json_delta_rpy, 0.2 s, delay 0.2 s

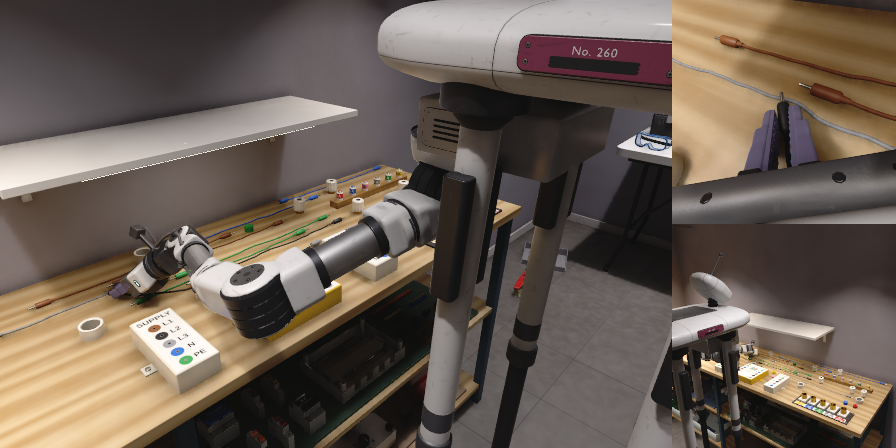R 816 380 15, 65 50 -57, 60 -80 -1, 12. Base. Camera -164 662 611, 64 -63 -43, -70 -71 0

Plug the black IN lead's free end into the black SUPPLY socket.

{"arm": {"position": {"x": -32.2, "y": 8.2, "z": 20.2}, "rotation": {"roll": -12.7, "pitch": 1.1, "yaw": 3.2}, "grip": 0.00}}
